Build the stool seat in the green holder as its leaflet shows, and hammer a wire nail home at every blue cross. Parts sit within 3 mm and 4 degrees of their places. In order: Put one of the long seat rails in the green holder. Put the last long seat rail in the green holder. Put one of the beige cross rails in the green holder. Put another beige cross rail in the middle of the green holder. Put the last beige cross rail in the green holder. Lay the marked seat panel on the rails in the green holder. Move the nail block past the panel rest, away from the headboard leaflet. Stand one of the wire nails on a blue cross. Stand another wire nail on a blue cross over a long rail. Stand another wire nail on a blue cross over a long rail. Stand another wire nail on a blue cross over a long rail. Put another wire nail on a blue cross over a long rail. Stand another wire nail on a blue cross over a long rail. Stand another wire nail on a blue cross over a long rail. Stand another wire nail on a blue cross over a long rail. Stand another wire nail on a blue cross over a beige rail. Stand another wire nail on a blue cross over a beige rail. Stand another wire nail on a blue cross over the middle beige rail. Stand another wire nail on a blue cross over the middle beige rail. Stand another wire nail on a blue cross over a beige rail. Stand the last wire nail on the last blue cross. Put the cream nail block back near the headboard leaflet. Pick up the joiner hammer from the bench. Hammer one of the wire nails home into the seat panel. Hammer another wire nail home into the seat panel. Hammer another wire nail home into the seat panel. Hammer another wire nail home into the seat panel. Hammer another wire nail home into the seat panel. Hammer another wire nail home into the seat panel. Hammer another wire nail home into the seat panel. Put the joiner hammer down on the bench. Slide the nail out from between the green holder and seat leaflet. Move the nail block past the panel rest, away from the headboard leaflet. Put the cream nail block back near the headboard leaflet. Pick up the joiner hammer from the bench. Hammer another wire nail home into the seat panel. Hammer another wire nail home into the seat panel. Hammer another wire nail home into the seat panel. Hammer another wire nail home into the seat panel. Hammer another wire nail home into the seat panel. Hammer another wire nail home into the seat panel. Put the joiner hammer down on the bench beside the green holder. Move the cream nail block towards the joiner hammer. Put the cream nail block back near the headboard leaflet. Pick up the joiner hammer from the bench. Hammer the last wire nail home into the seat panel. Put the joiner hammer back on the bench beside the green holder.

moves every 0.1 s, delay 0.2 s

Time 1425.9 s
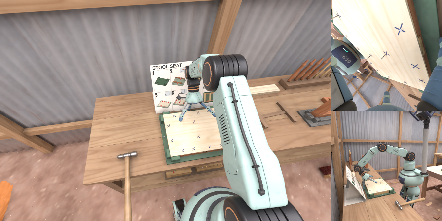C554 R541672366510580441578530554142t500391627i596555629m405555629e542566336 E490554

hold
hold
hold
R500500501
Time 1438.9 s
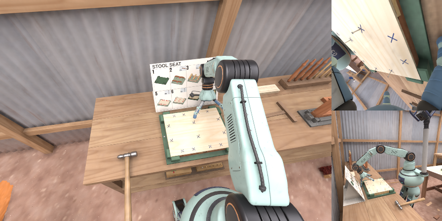C554 R561674374510582444578529556142t500391627i593554630m405555629e553572338 E490554

hold
hold
hold
Ri501501499
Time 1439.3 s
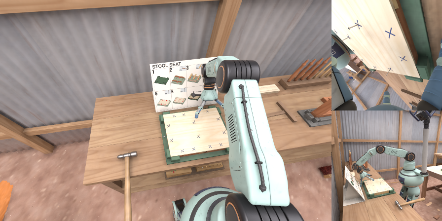C554 R563674374510582443578529555142t500391627i597557627m405555629e554573338 E490554

hold
Ri500500499
hold
Ri500499500
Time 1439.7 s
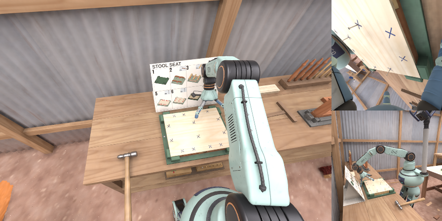C554 R563674374510582443578529555142t500391627i597557627m405555629e554573338 E490554

hold
hold
hold
R506500501
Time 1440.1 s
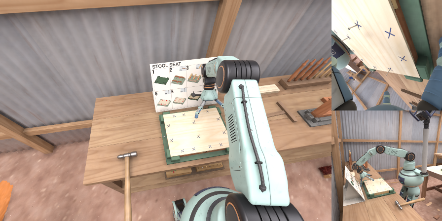C554 R563674374510582444578529555142t500391627i596555628m405555629e554573338 E490554

R511500501
R513501501
R513501502
R513501502i500502499
